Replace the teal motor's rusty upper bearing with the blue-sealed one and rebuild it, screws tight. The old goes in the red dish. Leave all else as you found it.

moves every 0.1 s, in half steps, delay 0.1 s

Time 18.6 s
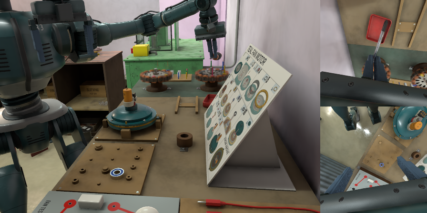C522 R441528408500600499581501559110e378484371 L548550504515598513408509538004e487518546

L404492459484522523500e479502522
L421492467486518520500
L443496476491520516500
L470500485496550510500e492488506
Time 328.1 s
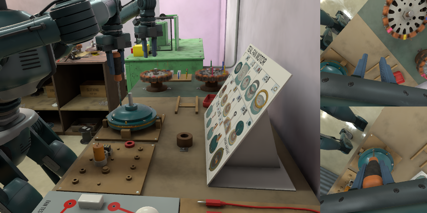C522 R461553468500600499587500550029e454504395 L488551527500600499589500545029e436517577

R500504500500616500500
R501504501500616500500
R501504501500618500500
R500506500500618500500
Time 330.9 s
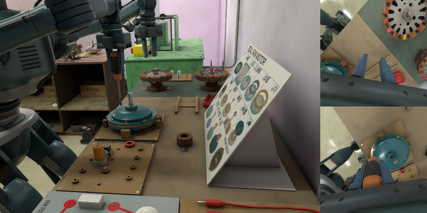C522 R461552468500600499599500489029e453501395 L489551527500600499589500545029e436517577

R500500500500386500500
R500500500500386500500
R500500500500386500500
R500500500501386501500
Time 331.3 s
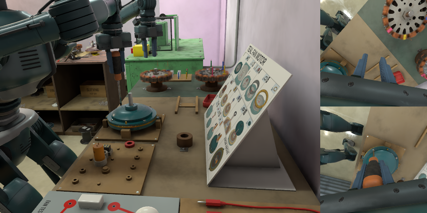C522 R461552468500600499575501567029e454506395 L489551527500600499589500545029e436517577

R500500500500388500500
R500500500500388500500
R499500499500386500500
R500500500500386500500
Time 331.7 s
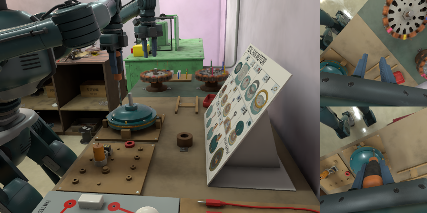C522 R461552468500600499511501599029e455509395 L489551527500600499589500545029e436517577

R500500500500392500500
R500504500500424500500
R500510500500458500500
R500508500500482500500
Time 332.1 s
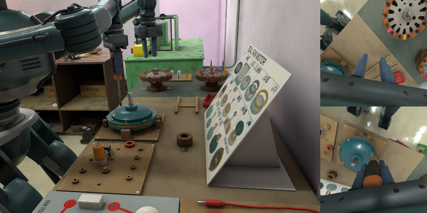C522 R461553468500600499448501585029e455511396 L489551527500600499589500545029e436517577

hold
hold
R500504500500548500500
R500504500500594500500
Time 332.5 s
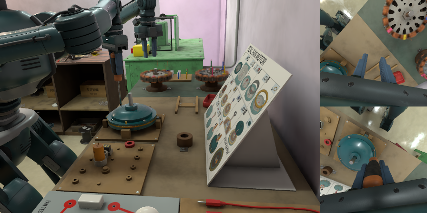C522 R461553468500600499447501585029e455511396 L489551527500600499589500545029e436517577

R500504500500614500500
R500504500499616501500
R500504500499616501500
R500504500500616500500
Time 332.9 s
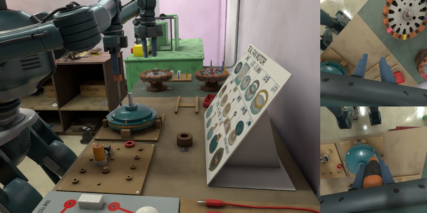C522 R461553468500600499525501597029e455509395 L489551527500600499589500545029e436517577

R500504500500616500500e496478496
R500504500500616500500
R501504501500616500500
R500504500500616500500
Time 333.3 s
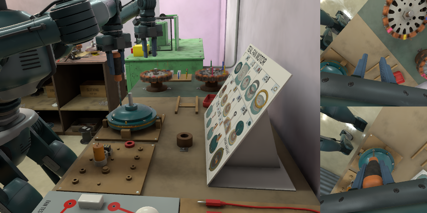C522 R461553468500600499593501537029e454504395 L488551527500600499589500545029e436517577

R500504500500616500500
R500504500500618500500
R501504501500616500500
R501504501500616500500
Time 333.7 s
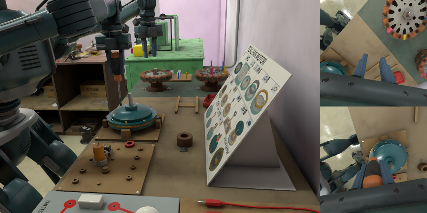C522 R461553468500600499590500456029e453501395 L488551527500600499589500545029e436517577

R500506500500616500500
R500506500500616500500
R500506500500616500500
R500506500500616500500
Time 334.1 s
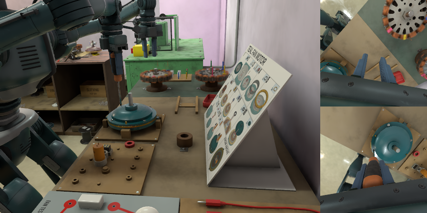C522 R461553468500600499537499407029e452496395 L488551527500600499589500545029e436517577

R500506500500616500500
R500506500500616500500
R501504501500616500500
R501502501500608500500e486468509
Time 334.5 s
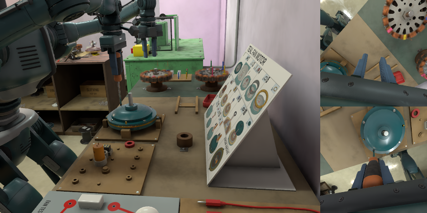C522 R461553468500600499456499410029e450491396 L488551527500600499589500545029e436517577

R500498500
R500494500500504500500
R500492500500446500500
R500496500500408500500
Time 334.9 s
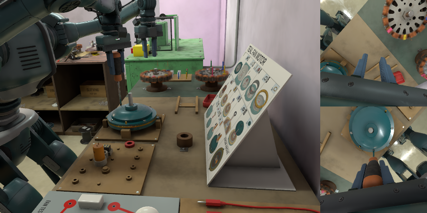C522 R461553468500600499433499426029e449489396 L489551527500600499589500545029e436517577

R500500500501392499500
R500500500501386499500
R500500500500386500500
R500500500500386500500
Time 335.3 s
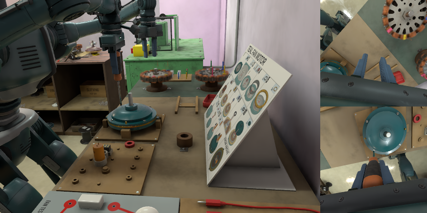C522 R461552468500600500507500400029e451495395 L489551527500600499589500545029e436517577

R500500500500386500500
R500500500500388500500
R500498500500388500500
R500500500500386500500
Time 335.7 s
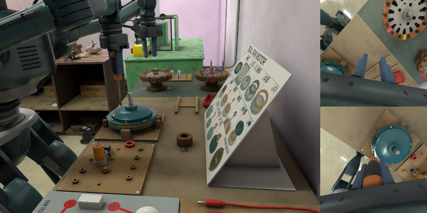C522 R461552468500600499584500446029e453500395 L489551527500600499589500545029e436517577

R500500500500386500500
R500500500500386500500
R500500500500386500500
R500500500500388500500
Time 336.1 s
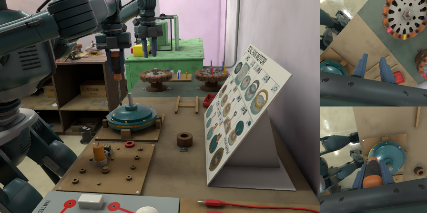C522 R461552468500600499599500517029e454504395 L489551527500600499589500545029e436517577

R500500500500386500500
R500500500500386500500
R500500500501388501500
R500500500500386500500
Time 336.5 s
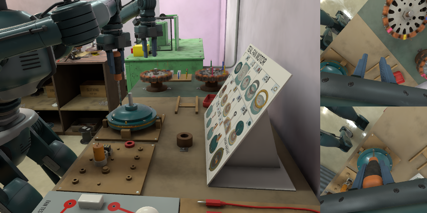C522 R461553468500600499554501584029e455508395 L489551527500600499589500545029e436517577

R500500500500386500500
R500500500500386500500
R500498500500386500500
R500500500500392500500
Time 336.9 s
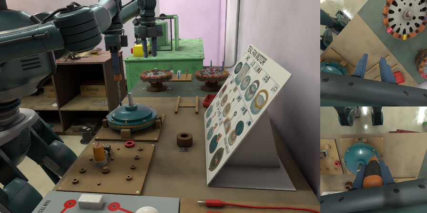C522 R461553468500600499473501596029e455511396 L489551527500600499589500545029e436517577

R500506500500424500500
R500510500500458500500
R500508500500482500500
hold
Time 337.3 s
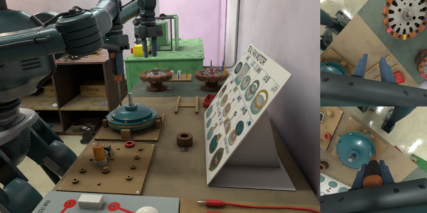C522 R461553468500600499431501572029e456512396 L488551527500600499589500545029e436517577

hold
R500504500500548500500
R500504500501594499500
R500504500501614499500
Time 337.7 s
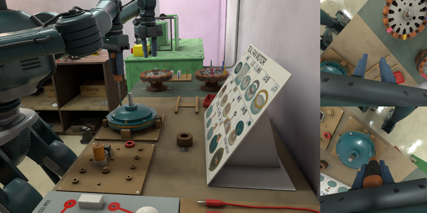C522 R461553468500600499448501586029e455512396 L489551527500600499589500545029e436517577

R501504501501616499500
R501504501500616500500
R501504501500616500500
R501504501501616499500
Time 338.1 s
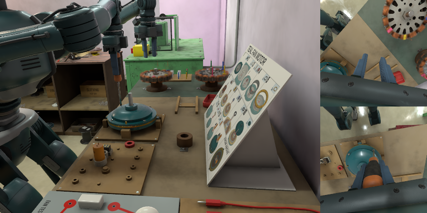C522 R461553468500600499538501592029e455509396 L489551527500600499589500545029e436517577

R500504500501616499500
R500504500501616499500
R501504501500616500500
R503504500500616500500
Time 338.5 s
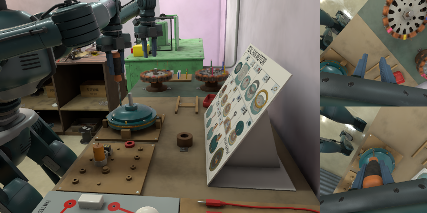C522 R461553468500600499594500534029e455506395 L488551527500600499589500545029e436517577

R500504500500616500500
R500504500499616499500e494476497
R500504500499616499500
R500504500500616500500
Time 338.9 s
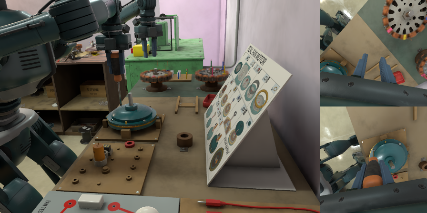C522 R461553469500600499593499462029e454502395 L489551527500600499589500545029e436517577

R501506499500616500500
R500506500500616500500
R500506500500616500500
R500506500499616501500
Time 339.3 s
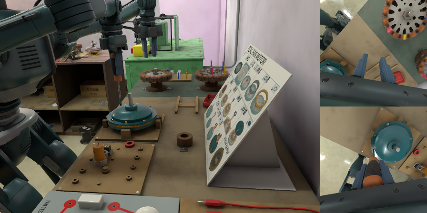C522 R461553468500600499524499403029e452498395 L488551527500600499589500545029e436517577

R500506500499616501500
R500504500500616500500
R500502500500608500500
R500498500
